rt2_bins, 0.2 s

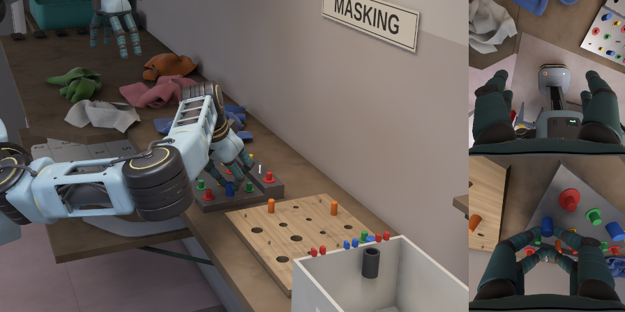R 520 -276 55, 43 7 -90, -17 98 0, 13, tips 19 -14 131, 19 15 131, -19 6 128, -19 -6 128. L 486 103 271, 0 0 -100, 0 -100 0, 112, tips 19 66 131, 19 -66 131, -19 -66 131, -19 66 131. Base. Camera -342 -1242 667, 61 68 -40, 75 -67 0

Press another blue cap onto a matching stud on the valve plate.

0 128 128 127 128 128 128 254 128 122 130 128 138 133 128 131 129 128 124 130 128 128 128 128 128 128 0 128 128 128 128 128 128 128 128 128 128 128 128 128 128 128
